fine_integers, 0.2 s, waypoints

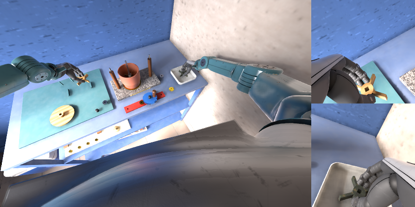R 606 -378 27, 7 31 -95, 97 -22 -1, 23, tips 15 28 124, 24 66 125, 7 66 126. L 592 262 178, 6 -28 -96, -98 -21 0, 23, tips 16 -26 124, 24 -64 126, 6 -65 125. Base. Camera 100 -17 625, 46 -13 -88, -27 -96 0
60588,-37768,2735,-22811,-18154,-3641,2335,1509,2752,12429,2375,6567,12532,663,6607,12551,59171,26183,17808,22868,-18547,3361,2348,1556,-2580,12382,2367,-6351,12554,643,-6505,12504,0,0,0

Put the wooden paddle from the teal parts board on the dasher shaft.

60585,-37715,2053,-22839,-18178,-3634,876,1550,4033,12122,2290,5994,12387,593,5945,12328,59508,21972,20797,22832,-18547,3345,898,1636,-3694,12107,2292,-5781,12346,572,-5921,12284,-9,14,3
